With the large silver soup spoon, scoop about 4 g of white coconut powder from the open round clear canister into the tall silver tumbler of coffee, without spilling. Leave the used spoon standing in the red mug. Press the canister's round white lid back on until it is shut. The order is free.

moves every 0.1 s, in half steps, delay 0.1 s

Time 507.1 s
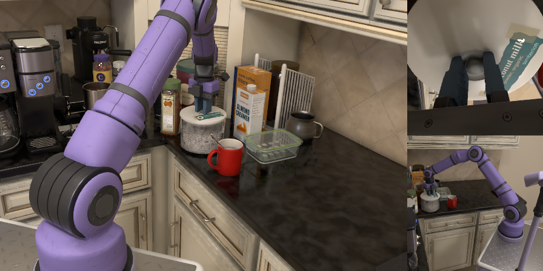C525 R506626570501600500580499440022e494526479

R501506498
R501510498
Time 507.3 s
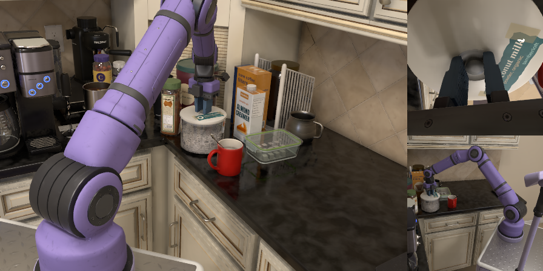C525 R506626570500600500580500441022e494526479

R499516497
R499520497
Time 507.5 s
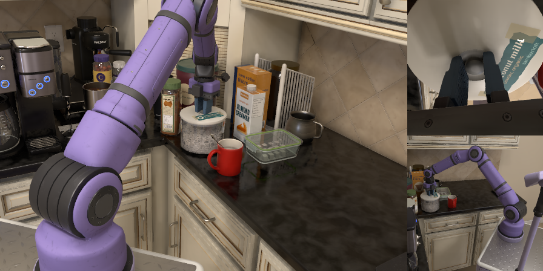C525 R506626570500600500580500441022e494526479

R499524497
hold
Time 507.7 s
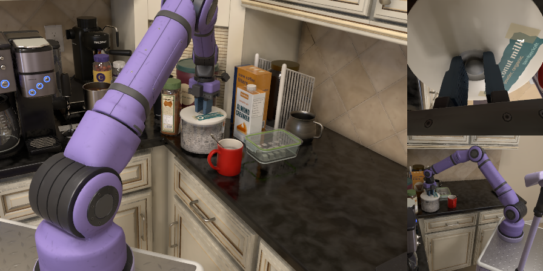C525 R506627570500600500580500441022e494527479

hold
hold
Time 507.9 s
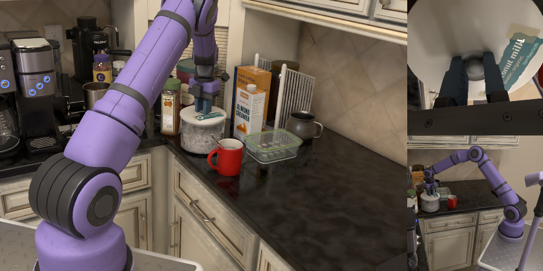C525 R506626570500600500580500441022e494527479

R500512500
R500502500
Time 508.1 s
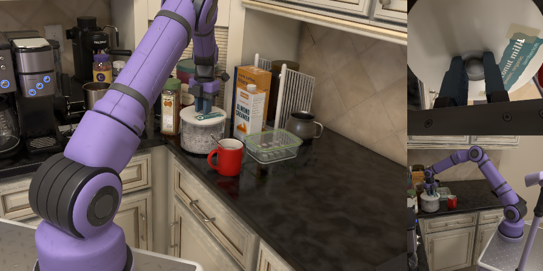C525 R506626570500600500580500441022e494527479

R500500500
R500500500499500497528
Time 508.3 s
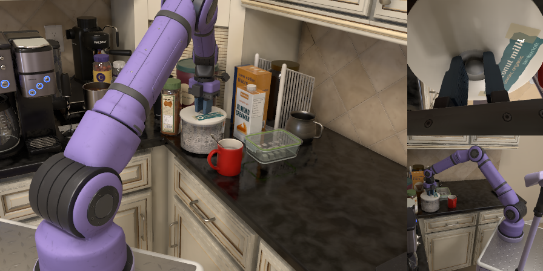C525 R506626570500600500580500441022e494526479

hold
hold
